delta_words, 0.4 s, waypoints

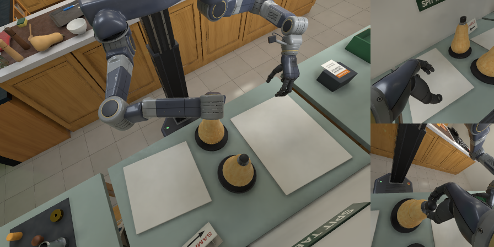R 18 621 392, 0 100 0, 14 0 99, 25, tips 15 27 124, 24 67 126, 7 68 125, -10 40 64, -21 39 57. L 305 649 514, -34 93 -10, -29 0 96, 70, tips 15 -5 124, 24 -89 125, 6 -89 125, -10 -40 66, -21 -39 60. Base. Camera 866, -12 87 48, 99 14 0

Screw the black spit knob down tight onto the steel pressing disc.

R left 1 cw 38 close 15t502513497i499492498m499494498r500500496l500500498 L right 0 close 1t500500500i500501500r500500500l500499500 B500500500
